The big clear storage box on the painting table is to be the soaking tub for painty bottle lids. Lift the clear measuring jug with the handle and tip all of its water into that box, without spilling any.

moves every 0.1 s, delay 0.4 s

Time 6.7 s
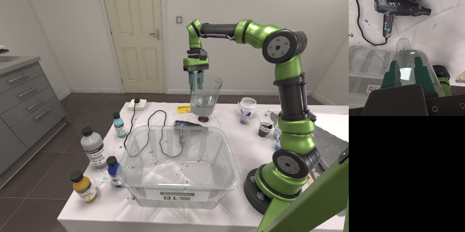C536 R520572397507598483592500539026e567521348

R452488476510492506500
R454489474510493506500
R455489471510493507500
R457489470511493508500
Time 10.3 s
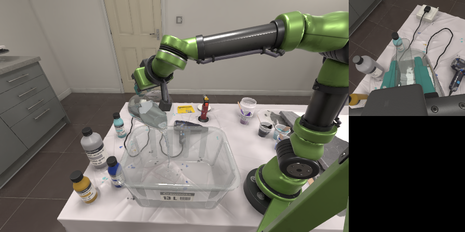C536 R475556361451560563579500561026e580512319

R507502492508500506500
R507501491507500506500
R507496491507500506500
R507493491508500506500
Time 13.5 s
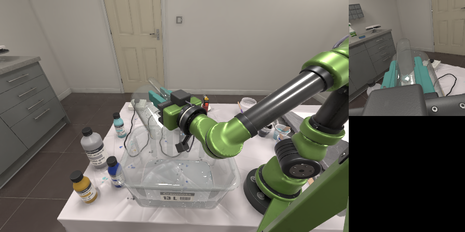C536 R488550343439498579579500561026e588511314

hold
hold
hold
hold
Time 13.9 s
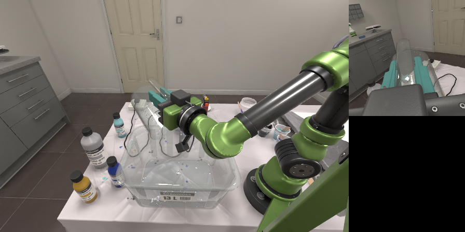C536 R488550343439498579579500561026e588511314

hold
hold
hold
hold
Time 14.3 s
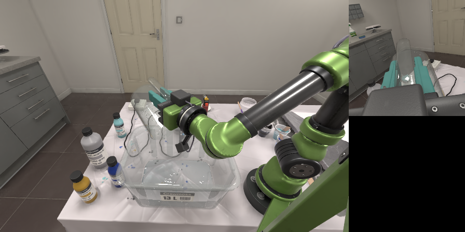C536 R488550343439498579579500561026e588511314

hold
hold
hold
hold
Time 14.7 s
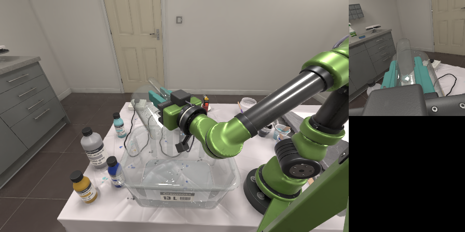C536 R488550343439498579579500561026e588511314

hold
hold
hold
hold
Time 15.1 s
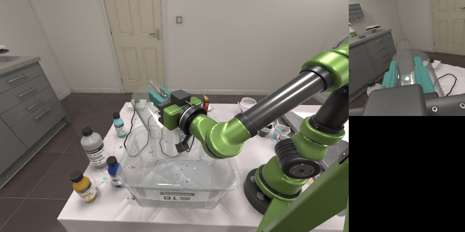C536 R488550343439498579579500561026e588511314

hold
hold
hold
hold
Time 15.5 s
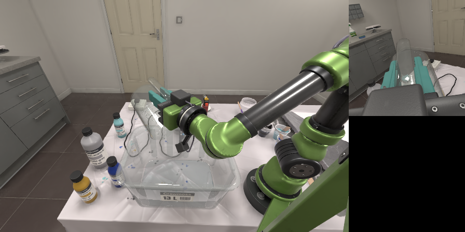C536 R488550343439498579579500561026e588511314

hold
hold
R498502503496500496500
R496505506490501492500
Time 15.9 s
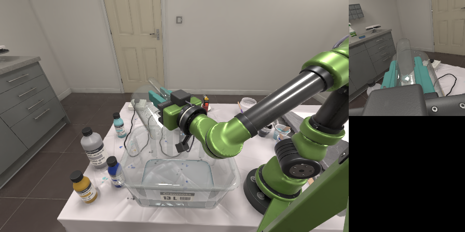C536 R488550343439498579579500561026e588511314

R496507510487502491500
R499509513486502490500
R503511517485503489500
R508511520485503489500
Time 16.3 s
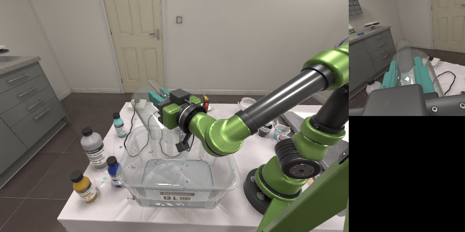C536 R487551344440507580580500560026e589511314

R513508524485504490500
R518504528485505491500
R524500531485505491500
R529497532485505491500
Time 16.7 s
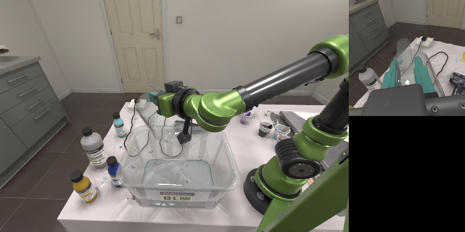C536 R489556351446533578582500557026e593511314

R532496532485506491500
R533498531485506491500
R534500529484505492500
R535501527484505492500
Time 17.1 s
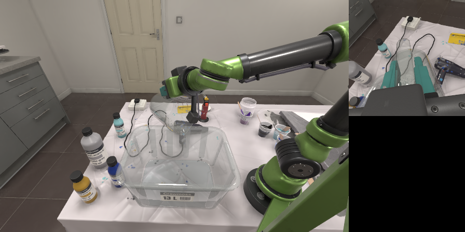C536 R498556364458557571586500551026e599512313

R536504526484506492500
R537507524484506492500
R537510522484506492500
R538513520484506493500
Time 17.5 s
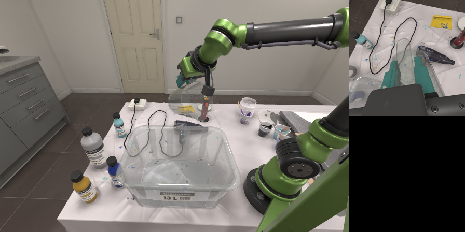C536 R513556377471576558590501544026e601512313

R539517518484506494500
R539520517484506494500
R540523515483507494500
R541527513483507495500
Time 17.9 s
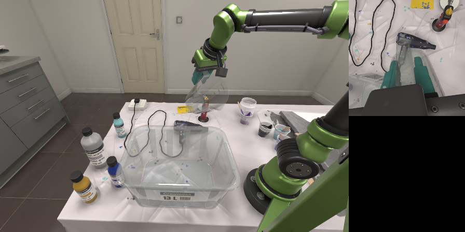C536 R528560386485591539593500535026e598512315

R541530511484507495500
R541533509484507495500
R540536507485507496500
R538538505486507498500
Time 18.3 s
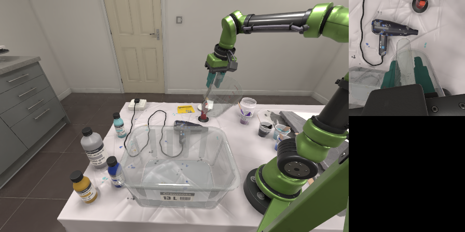C536 R546570393495598517596501526026e592511319

R536539504487507498500
R533541502487507498500
R528544501489507498500
R522547501491506499500
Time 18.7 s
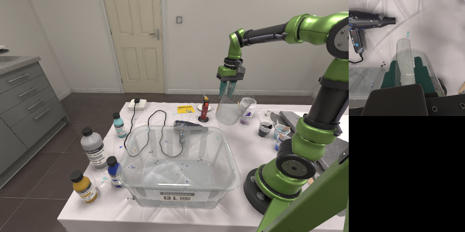C536 R562585396500600495599501516026e585512327

R514548501494505499500e477513531
R507546500497504500500
R502539500499502500500
R501530500
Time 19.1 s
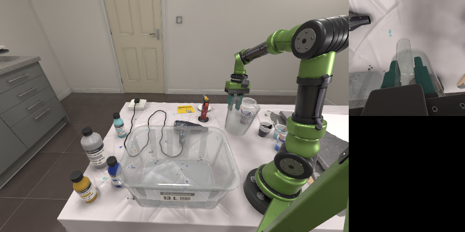C536 R575604397501598478600500506026e576515339

R500520499
R500512500
R500508500
R500507500
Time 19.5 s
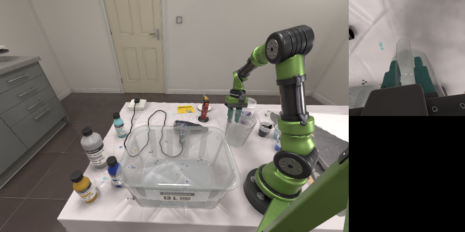C536 R576621397500597475600500502026e569520348

hold
hold
hold
R500501500501500500534
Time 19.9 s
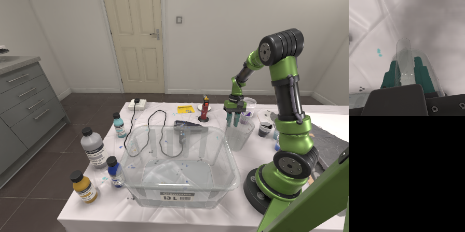C536 R577626397500597475600500502026e568522351

hold
hold
hold
hold
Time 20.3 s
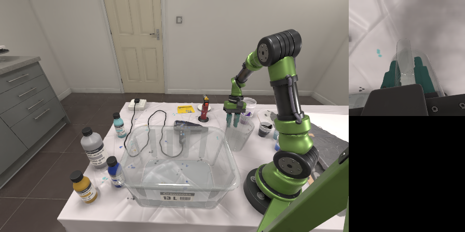C536 R577626397500597475600500502026e568522351

hold
R500499500
R500492502
R500483504
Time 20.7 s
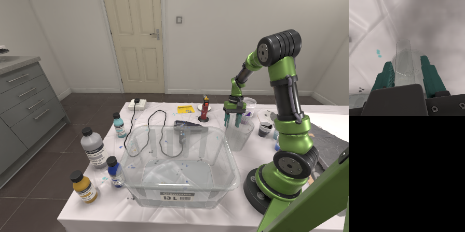C536 R577626397500597475600500502060e568522351

R500469506
R500457508
R500449507
R499446506
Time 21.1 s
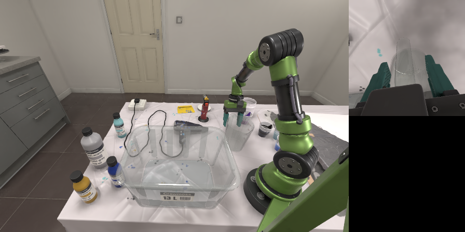C536 R576623398500597475600500502060e569521350

R499451504
R500460502
R500475501
hold
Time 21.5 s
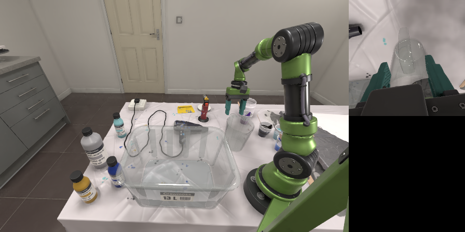C536 R576602401500597476600500502060e574517343

R500499500
hold
hold
hold
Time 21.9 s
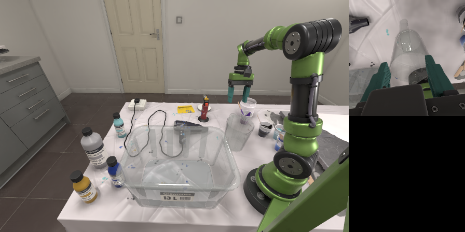C536 R576591401500597476600500502060e576516340

hold
hold
hold
hold
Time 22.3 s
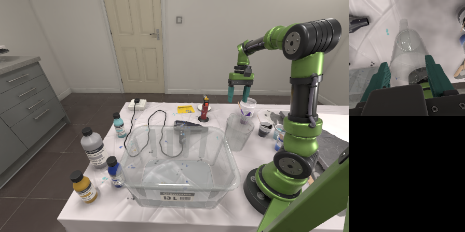C536 R576591401500597475600500502060e576516340

hold
hold
hold
hold
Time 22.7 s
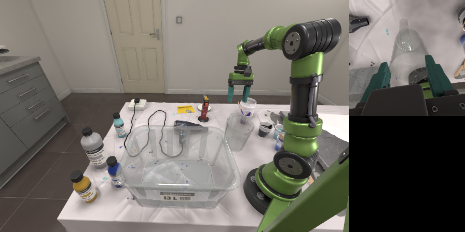C536 R576591401500597475600500502060e576516340

hold
hold
hold
hold
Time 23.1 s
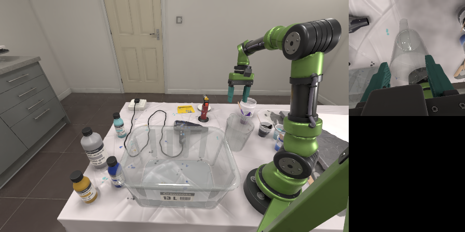C536 R576591401500597475600500502060e576516340

hold
hold
hold
hold
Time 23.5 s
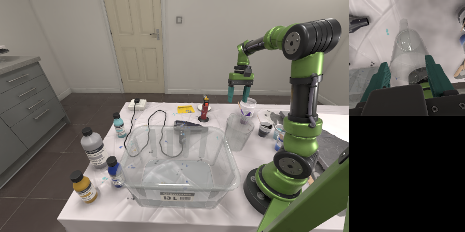C536 R576591401500597475600500502060e576516340

done
